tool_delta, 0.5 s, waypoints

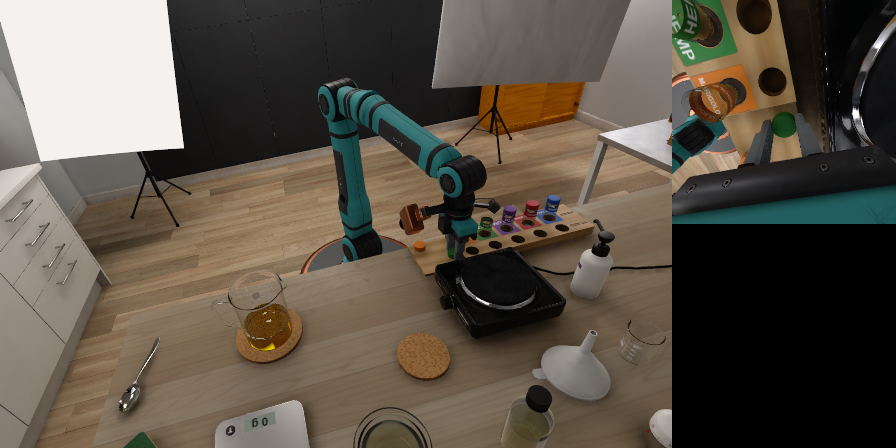R 240 655 730, 0 100 0, 23 0 -97, 31. Base. Camera 1603, -7 59 81, 99 12 0

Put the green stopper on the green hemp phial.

R563472425500500500469 B500500500
